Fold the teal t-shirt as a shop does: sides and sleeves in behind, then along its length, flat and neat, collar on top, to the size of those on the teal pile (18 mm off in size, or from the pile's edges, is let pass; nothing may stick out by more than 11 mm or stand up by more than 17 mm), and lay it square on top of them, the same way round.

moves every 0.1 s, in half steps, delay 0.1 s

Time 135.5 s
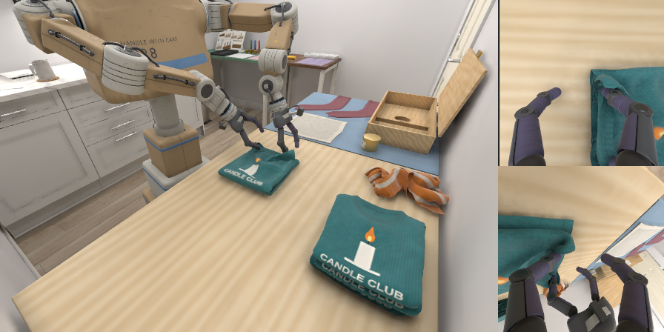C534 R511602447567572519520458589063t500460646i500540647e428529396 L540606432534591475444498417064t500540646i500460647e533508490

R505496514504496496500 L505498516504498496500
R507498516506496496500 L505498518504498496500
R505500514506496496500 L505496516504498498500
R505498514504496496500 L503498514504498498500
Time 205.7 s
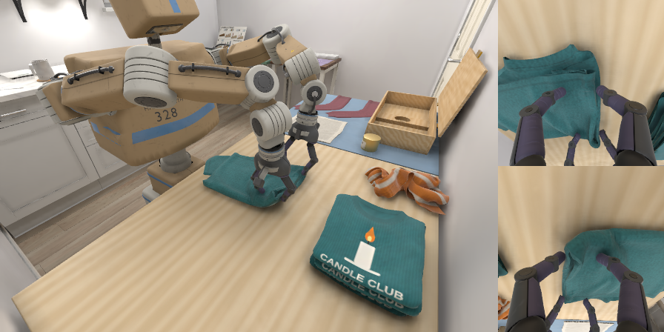C534 R517605371509598516413500549049t500467646i500533647e454525362 L538605401489598486576500435050t500533647i500467647e526524463

R502496496494500492500t500495500i500505500 L502496498492500492500t500505500i500495500
R502494498493500490500 L502496498492500492500
R502494498493500490500 L502496496495500490500
R502496498492500492500 L502494496495500490500i500499500
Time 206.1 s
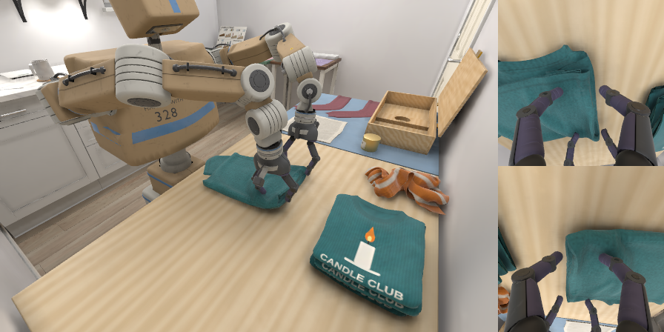C534 R518605370516598511413509549059t500462646i500537647e452524358 L539605401495598481575491435059t500538647i500463647e528523466

R502496498494500492500 L502494498494500492500
L500496500494500494500
R498496500
L498498502500500500500
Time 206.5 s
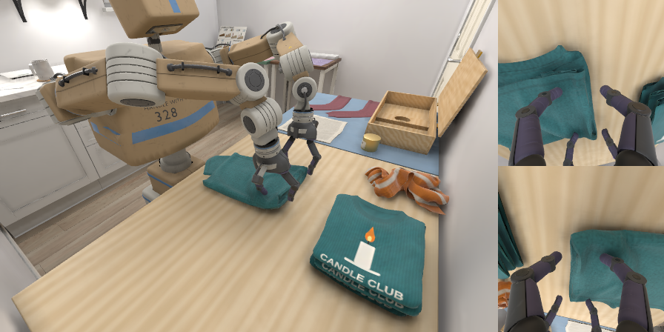C534 R519604369520598508414514549060t500461646i500538647e451523357 L540604400501597478575485435060t500539647i500462647e530523468

hold
hold
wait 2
R498498502 L498496500
R500498500
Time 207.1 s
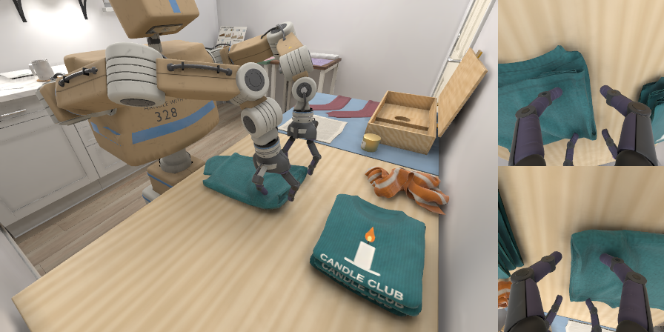C534 R519604369520598508414514549060t500461646i500538647e451523357 L540604400500598478575485435060t500539647i500462647e529523468

L498496500
hold
hold
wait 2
R496496502500502498500 L498496502
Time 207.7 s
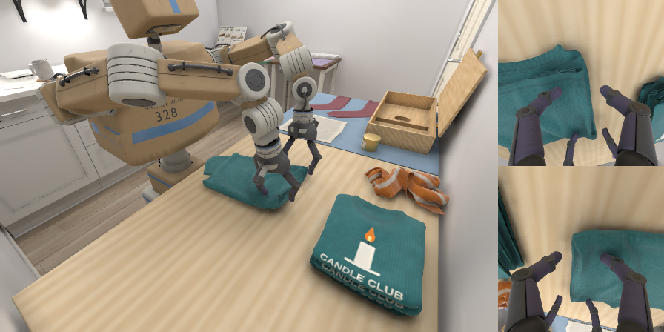C534 R520604369520598508414514549060t500461646i500538647e451524357 L540604399500598478575485435060t500539647i500462647e529523468

R496494502 L498494502
R496490500500504500500 L498490502498504498500
R496488500502506500500 L496488502498506496500
R496484502504508500500 L496486502500508496500
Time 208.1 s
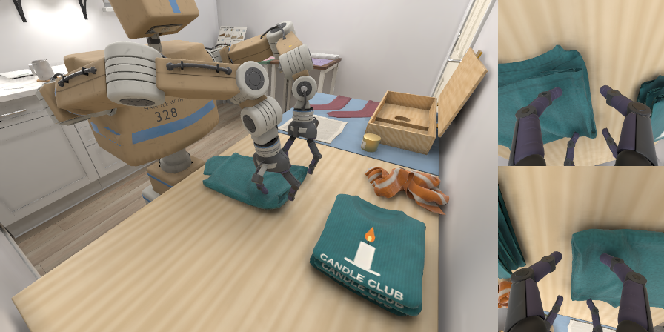C534 R520603369521597508415514551060t500461646i500538647e451523357 L540603400501597477573484434060t500539647i500462647e529522468

R494482500504510498500t500505500i500495500 L496482502500508496500t500495500i500505500
R492478498504512498500 L496478504498512496500
R490478497504514498500t500505500i500495500 L494476506498514494500t500495500i500505500
R490476499506518498500t500505500i500495500 L492476504498516492500t500494500i500505500
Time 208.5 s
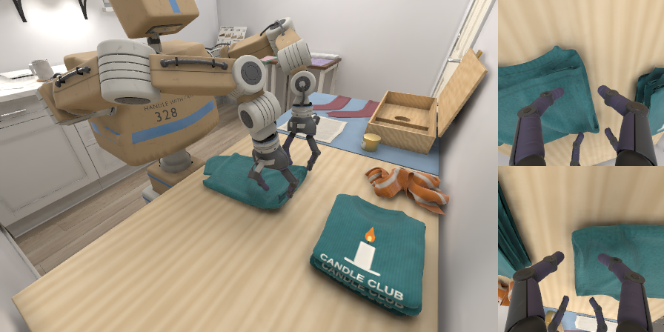C534 R519599369523597509420513559051t500466646i500534647e449521354 L540599400502597477567481428051t500534647i500466647e529519470

R486478499508520498500t500505500i500495500 L492478504498518492500t500494500i500505500
R484480497510522499500t500506500i500495500 L490480503498522492500t500494500i500505500
R482484497510524499500t500506500i500495500 L490482505497524490500t500493500i500506500
R476486499510526499500t500506500i500495500 L484486505497524490500t500493500i500506500
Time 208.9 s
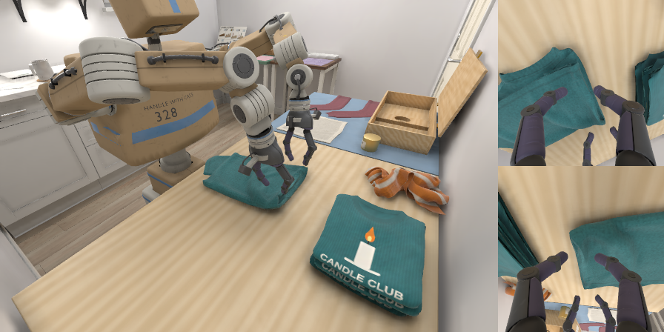C534 R516596368526596512431510571038t500473646i500528647e445520349 L538595400505597475554476419038t500526647i500472647e529516472

R472486500510528499500t500506500i500495500 L480486503497526490500t500493500i500506500
R466486500510530499500t500506500i500495500e470498466 L474486500497528488500t500493500i500506500
R464488500512530499500t500506500i500495500 L470486500497528488500t500493500i500506500
R460488500512530499500t500506500i500495500 L466486500497528488500t500493500i500506500
